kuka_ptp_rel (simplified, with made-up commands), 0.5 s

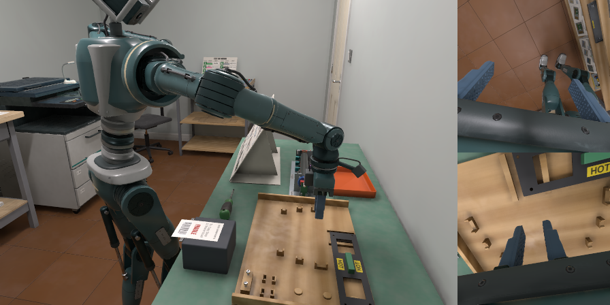R joints 89 98 -113 84 -87 66 36, 288 -623 87, 0 1 -100, -77 -64 -1, 27. L joints -31 114 31 121 107 -78 42, 366 326 271, 0 0 -100, 0 -100 0, 110. Torso joints 511. Base. Camera -356 -1051 532, 58 73 -35, 78 -62 -1

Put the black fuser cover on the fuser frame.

R: PTP_REL {A1 -0.03, A2 0.17, A3 -0.14, A4 -0.23, A5 0.30, A6 -0.25, A7 -0.51}
L: PTP_REL {A1 0.39, A2 -0.02, A3 0.08, A4 0.59, A5 -0.01, A6 -0.18, A7 0.57}
SET_base({forward -12.7, left -9.7, turn_left 0.01})
